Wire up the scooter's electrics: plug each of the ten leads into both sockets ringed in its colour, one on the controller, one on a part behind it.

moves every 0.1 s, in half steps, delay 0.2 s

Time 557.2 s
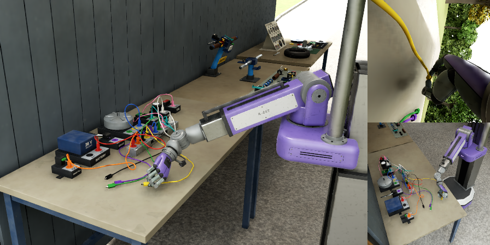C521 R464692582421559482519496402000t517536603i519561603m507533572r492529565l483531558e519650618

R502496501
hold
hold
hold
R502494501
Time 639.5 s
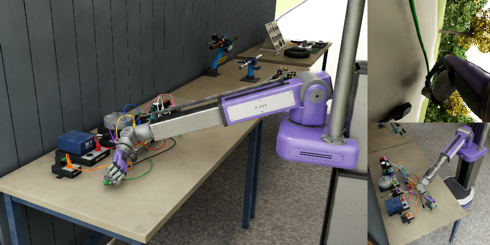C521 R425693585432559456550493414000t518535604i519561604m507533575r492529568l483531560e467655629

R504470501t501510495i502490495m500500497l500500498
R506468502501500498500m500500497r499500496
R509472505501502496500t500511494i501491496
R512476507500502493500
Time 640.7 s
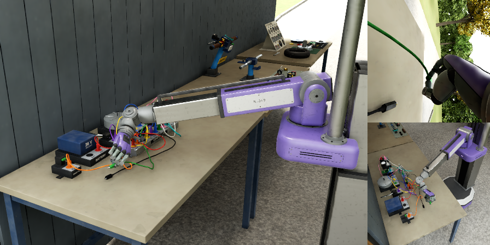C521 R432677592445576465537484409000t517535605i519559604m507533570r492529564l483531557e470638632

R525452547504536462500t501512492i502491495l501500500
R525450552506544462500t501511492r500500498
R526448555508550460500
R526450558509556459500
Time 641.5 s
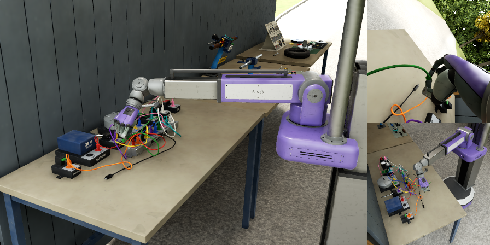C521 R442659615484599497466492407000t516536604i521559604m507533570r492529564l483531557e480612640

R521460564501574466500t502518487i503485490
R520462566500576470500t503519485i503483489
R520466566499578472500t503521484i502482488
R516470565498580476500
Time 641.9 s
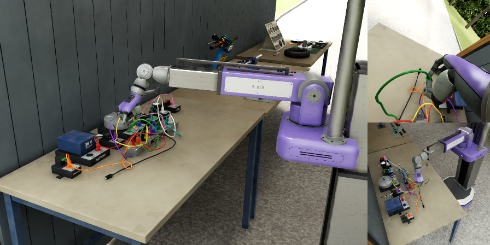C521 R447651628510600501424508436000t516536604i520559604m507533570r492529564l483531557e485601644

R513474565499582479500
R513478565498582483500
R511482564498582486500
R508488565499584489500
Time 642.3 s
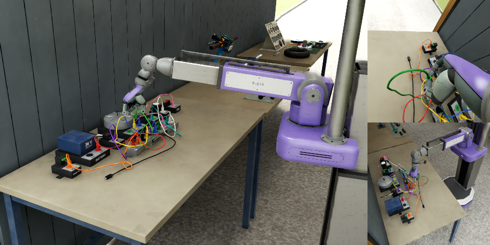C521 R450645642524597489403522488000t516536604i519559604m507533570r492529564l483531557e489593649

R506492565499584492500
R502496567501584496500
R500500566501582498500
R498504564500582503500
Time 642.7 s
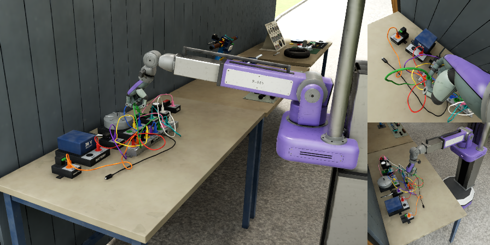C521 R450642655519595474415529544000t516536604i519559604m507533570r492529564l483531557e491590653

R496508565504582505500
R493512565507582508500
R490516565510582510500t503521483
R487520566513582513500
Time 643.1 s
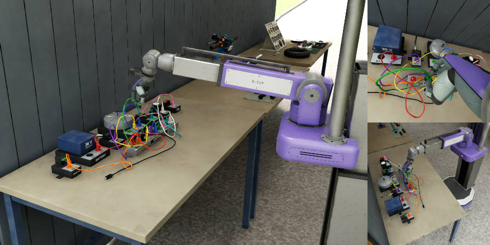C521 R448643668499595469454527584000t516536605i519559604m507533570r492529564l483531557e490591655

R487522566515580514500
R487524563516576515500
R485526562518574516500
R482528559518566516500
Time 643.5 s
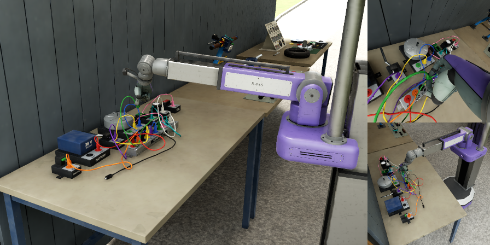C521 R445647682476596484506518598000t516537604i519559604m507533570r492529564l483531557e484596656

R481528554517558518500
R482530549515550519500
R483530545514542521500
R484530541514536521500t504520483i503483489
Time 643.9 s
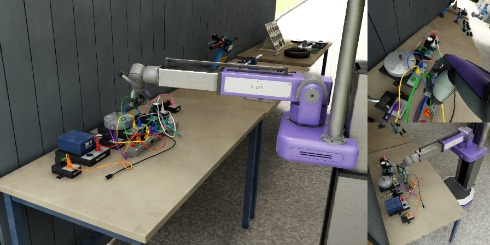C521 R440653695462592510548510587000t516537604i519559604m507533570r492529564l483531557e474604658

R484528538513532520500t503516487i502487493l501500499
R486526532512526517500t502511490i501492496m500499499r500500498
R489524524511520516500t501510491i501493497
R492522517507514513500l501500501
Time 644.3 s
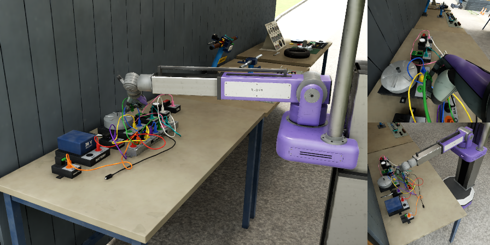C521 R435659704454584528566511574000t517536605i519560604m507533570r492529563l483531556e467613660

R496522512507512510500i502491496r499500500
R497528508505508506500
R499538502502504504500t502509495i503488493m500501501
R499550502500502503500
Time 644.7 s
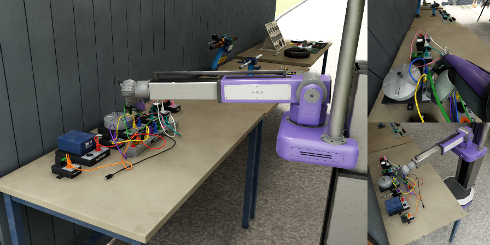C521 R433664708450578538573513567000t517537604i519561605m507532569r492529563l483531556e464621661

R498556503
R495558506
R491552508500500500500
R494538508
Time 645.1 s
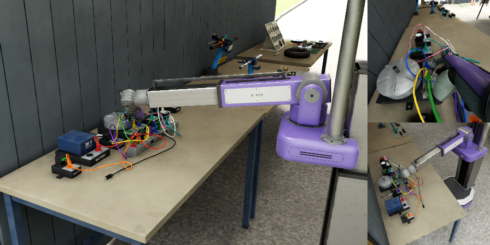C521 R432676708450577539574514566000t517535604i523559604m507533570r492528564l483531556e463630661

R497522508
hold
R502502501
hold
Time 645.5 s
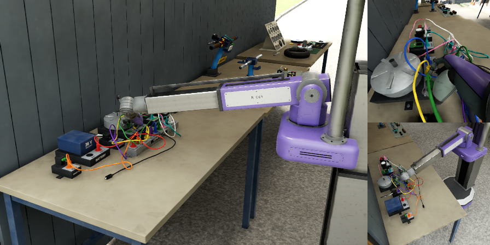C521 R430683710450577540574514566000t517536605i523559604m507533570r492528564l483531556e461638663

hold
R503498500494500501500
R502500497489500501500
R504502498484500501500
R504506498486500502500
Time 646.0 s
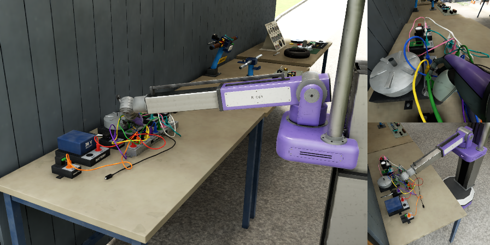C521 R430683710450578538574516566000t517536605i523559604m507533570r492528564l483531556e461638663

R503508500492500501500
R501510498
R500508500
R500504500
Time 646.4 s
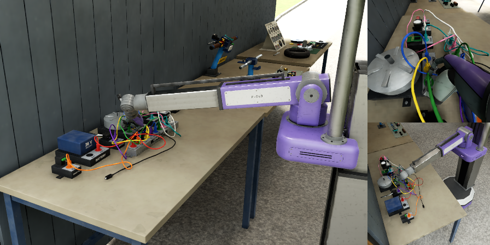C521 R431685709449580532574521564000t517536605i523559604m507533570r492528564l483531556e461636666

R503502500
R506502499
R506502502t502512493i498490494
R504502505t502514491i498488492
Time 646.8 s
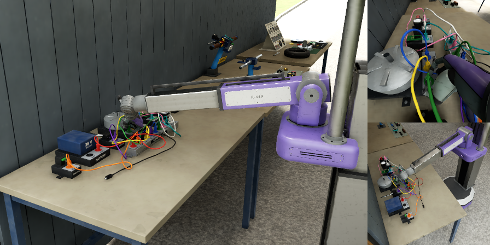C521 R431687709449580531574521564000t517536605i523558604m507533570r492528564l483531556e461638666

R499504504t502516490i500486491
Rt502518488i501484489
R499504502t503520487i502483488
R498504499497500500500t503521485i504481486
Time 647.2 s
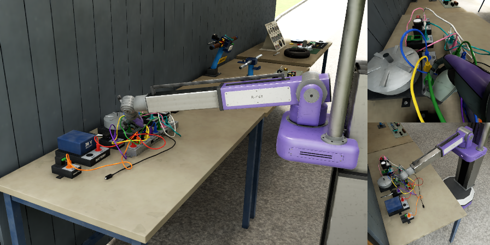C521 R431687709449580532574521564000t517536605i520558603m507533570r492528564l483531556e461638666

hold
hold
R498508499t503524481i505479483
R500514497t503527478i505476480
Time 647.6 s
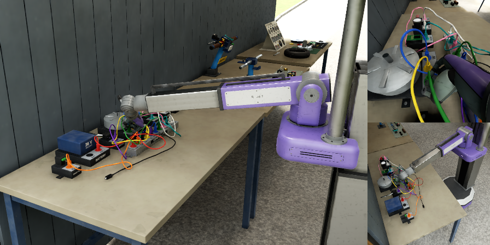C521 R431687709449581531574522564000t518536604i519558603m507533570r492528564l483531556e461638667

R500518497t503528477i506476479
R497520498
R496524499500500500500
R494526501
